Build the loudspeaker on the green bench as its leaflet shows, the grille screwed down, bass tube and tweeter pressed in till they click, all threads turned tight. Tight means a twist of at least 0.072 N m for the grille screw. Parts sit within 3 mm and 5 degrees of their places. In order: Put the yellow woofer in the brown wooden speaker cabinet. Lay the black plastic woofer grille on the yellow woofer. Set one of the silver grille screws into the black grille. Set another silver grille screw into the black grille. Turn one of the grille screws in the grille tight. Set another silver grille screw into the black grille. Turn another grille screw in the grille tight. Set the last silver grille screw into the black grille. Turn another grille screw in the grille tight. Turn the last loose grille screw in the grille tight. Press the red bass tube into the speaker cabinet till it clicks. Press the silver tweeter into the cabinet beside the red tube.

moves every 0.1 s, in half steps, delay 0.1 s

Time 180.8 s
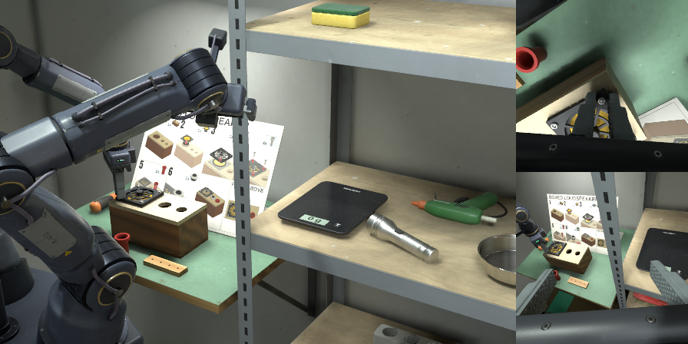C523 R481600557506550587599509488110e412591469 L410691668500600500445500584014e357587631

L501498498498442499500
L498498499500492500500
L498500499500542500500
L498500499500580500500
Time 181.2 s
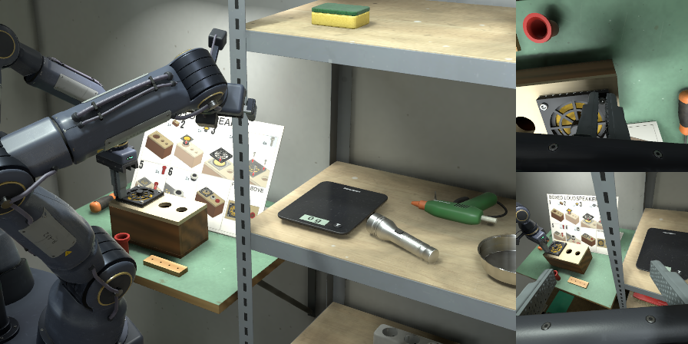C523 R481600557506550587599509488110e412591469 L410690668500600500435500576008e357587631

L498500499502600501500
L498500499502604501500
L498500499500608500500
L498500499500606500500
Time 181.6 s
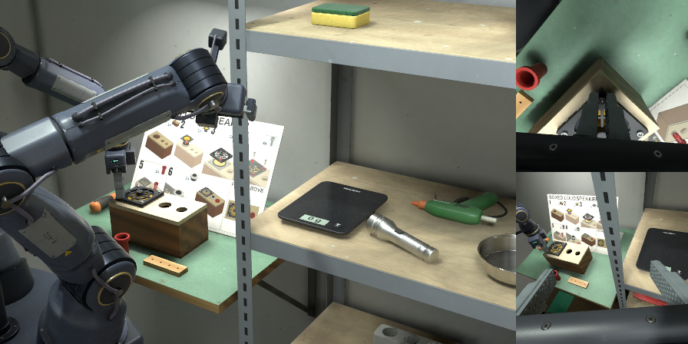C523 R481600557506550587599509488110e412591469 L410690668500600500506500600008e354589634

L498500499500608500500e477514520
L498500499500608500500
L500500500500606500500
L500500500501606498500
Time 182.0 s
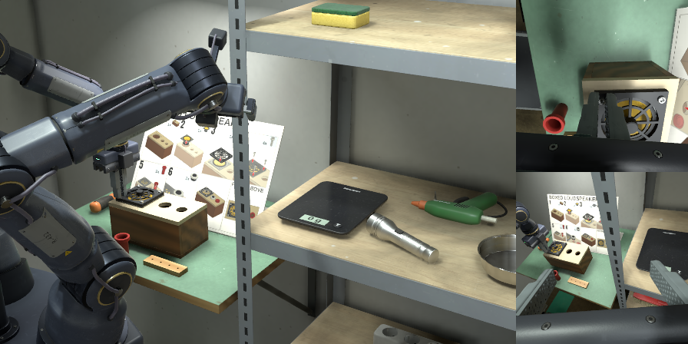C523 R481600557506550587599509488110e412591469 L410690668500600500576501565007e350592638

L498500499501606498500
L498500499500600500510
L499500497500558500507
hold
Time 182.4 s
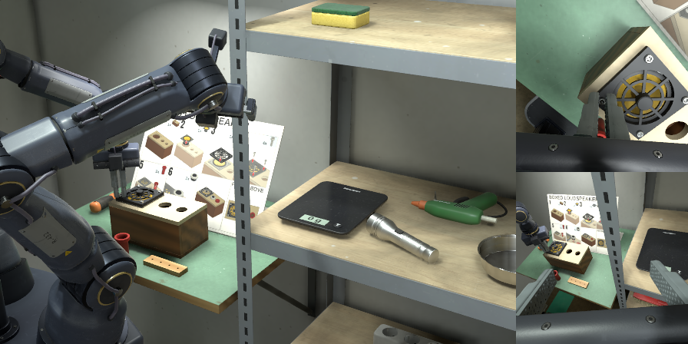C523 R481600558506550587599509488110e412591469 L410690668500600500600500506014e347594640

hold
L500500500500498500500
hold
L498498499
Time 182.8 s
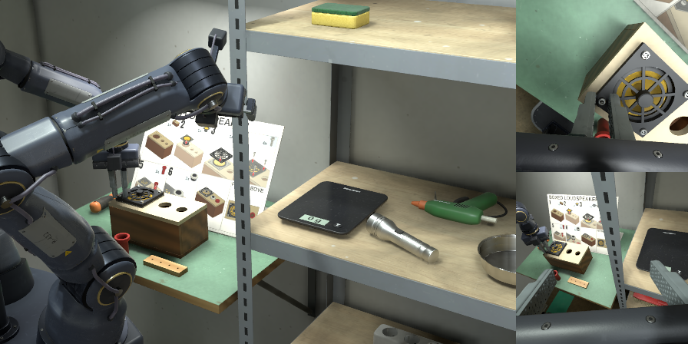C523 R481600557506550587599509488110e412591469 L410691668500600500600500506014e347594640

hold
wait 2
L498488499502500501500
L496478503504502500500
L492476512511504501500
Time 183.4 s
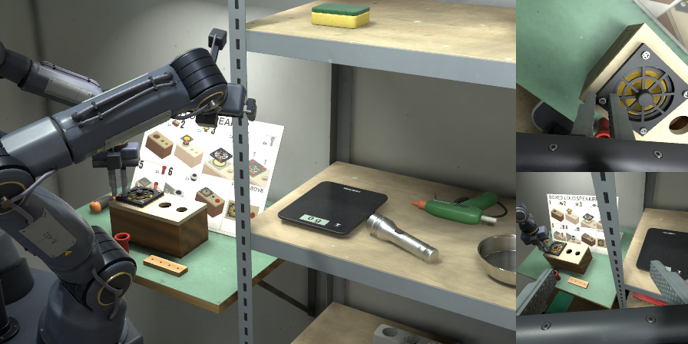C523 R481600558506550587599509488110e412591469 L409688668500600501600500505014e346593639

L486482520515506501500
L489490515e501482479
Le518480476
Le526478473
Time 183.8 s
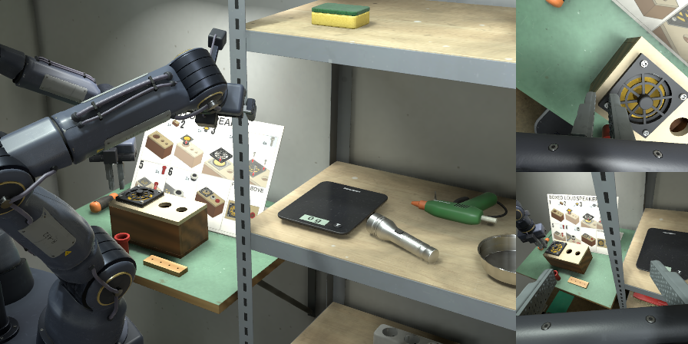C523 R481600557506550587599509488110e412591469 L407686671500600508600500502014e347589635

Le525480474
Le525482474
L498500499e527484475
Le528484474
